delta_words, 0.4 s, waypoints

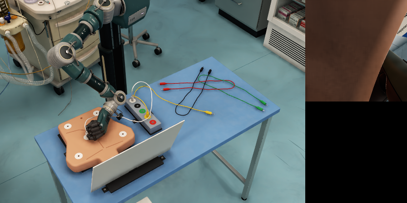R -310 1262 1105, -90 27 -35, 36 0 -93, 0, tips 16 37 106, 18 58 109, 7 46 62, -10 44 56, -22 42 50. Base. Camera 1340, -1 69 72, 100 1 0

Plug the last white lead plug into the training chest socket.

R down 7 away 3 tipaway 1 close 1t505521485i505477482m500500500r500500500l500500499 B500500500
